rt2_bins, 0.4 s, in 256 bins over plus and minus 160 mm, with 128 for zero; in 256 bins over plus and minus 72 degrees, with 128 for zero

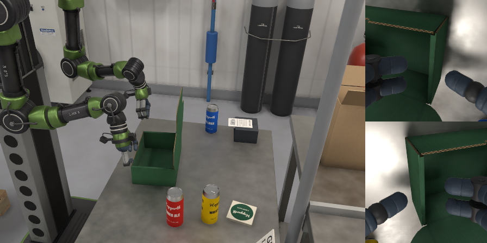R 423 -155 153, 16 36 -92, -18 93 33, 35, tips 0 -27 130, 12 26 131, -12 26 130. L 394 124 154, 23 -32 -92, -3 94 -34, 36, tips 0 27 130, 12 -26 131, -12 -26 131. Base. Camera 797 -1140 943, -16 84 -52, 98 19 1

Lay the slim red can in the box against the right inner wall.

0 128 128 128 128 128 128 184 128 128 128 128 128 128 128 128 128 128 128 128 128 128 128 35 128 163 142 128 96 142 128 97 142 128 128 128
